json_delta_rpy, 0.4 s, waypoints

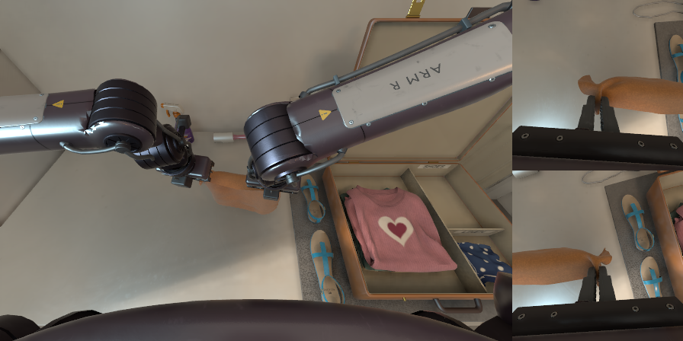R 411 -41 300, 37 -6 -93, -16 -99 -1, 4. L 442 152 302, 38 -7 -92, -17 -98 0, 8. Base. Head 0 52. Camera 132 1 725, 62 0 -79, 0 -100 0

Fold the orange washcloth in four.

{"right": {"position": {"x": -23.5, "y": 1.8, "z": -17.7}, "rotation": {"roll": -0.3, "pitch": -0.4, "yaw": -0.1}, "grip": 0.00}, "left": {"position": {"x": -22.6, "y": 3.6, "z": -17.4}, "rotation": {"roll": 0.1, "pitch": -0.5, "yaw": 0.3}, "grip": 0.06}, "base": {"forward": -0.1, "left": -0.1, "turn_left": 0.0}, "head": {"pan": 0.1, "tilt": 0.0}}
